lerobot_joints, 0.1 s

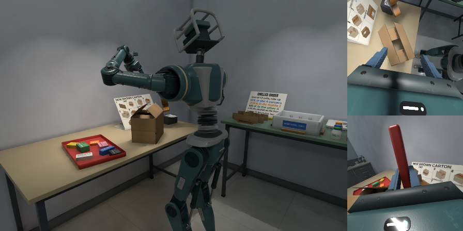R joints 22 52 -11 92 132 -32 -74, 594 -310 369, 77 63 9, 64 -77 3, 22. L joints 96 31 -66 87 114 -86 149, 477 37 469, -3 -59 -81, -100 5 0, 90. Torso joints 467. Base. Camera -595 1007 552, 61 -76 -24, -78 -62 0
{"right_j1.pos": 22.0, "right_j2.pos": 51.8, "right_j3.pos": -11.5, "right_j4.pos": 91.6, "right_j5.pos": 132.1, "right_j6.pos": -31.7, "right_j7.pos": -74.3, "right_grip.pos": 20, "left_j1.pos": 96.2, "left_j2.pos": 31.1, "left_j3.pos": -66.5, "left_j4.pos": 86.5, "left_j5.pos": 114.1, "left_j6.pos": -86.5, "left_j7.pos": 148.8, "left_grip.pos": 82, "t1.pos": 467.4, "forward.pos": 0.0, "left.pos": 0.0, "turn_left.pos": 0.0}

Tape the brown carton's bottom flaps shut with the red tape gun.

{"right_j1.pos": 23.0, "right_j2.pos": 40.5, "right_j3.pos": -14.6, "right_j4.pos": 93.8, "right_j5.pos": 128.0, "right_j6.pos": -20.7, "right_j7.pos": -80.3, "right_grip.pos": 0, "left_j1.pos": 96.2, "left_j2.pos": 31.2, "left_j3.pos": -66.4, "left_j4.pos": 86.6, "left_j5.pos": 114.2, "left_j6.pos": -86.5, "left_j7.pos": 148.8, "left_grip.pos": 82, "t1.pos": 466.8, "forward.pos": 0.1, "left.pos": 0.2, "turn_left.pos": 0.0}
